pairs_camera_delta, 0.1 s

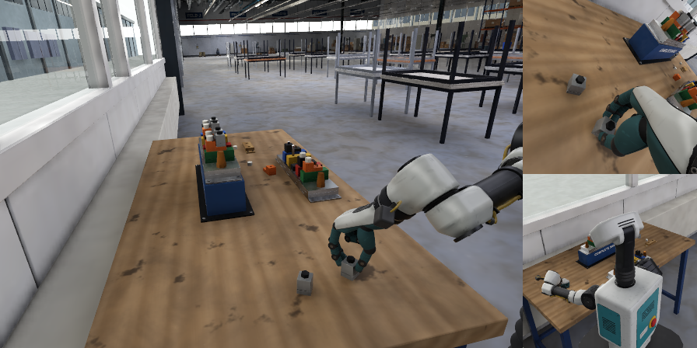R 177 174 639, 4 93 37, -74 -22 64, 21, tips 15 30 124, 23 66 125, 5 66 125, -10 40 61, -21 39 55. Base. Camera 1327, -4 -93 -37

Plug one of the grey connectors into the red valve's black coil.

position x=-1 y=-29 z=+14 rotation rx=+0.3 ry=+1.2 rz=+0.9 grip=-15 thumb thumb_x=+4 thumb_y=+33 thumb_z=-15 index index_x=-2 index_y=-20 index_z=-7 middle middle_x=+0 middle_y=-17 middle_z=-8 ring ring_x=+0 ring_y=+0 ring_z=-2 little little_x=+0 little_y=+1 little_z=-2 | base forward=+0 left=+0 turn_left=+0.0
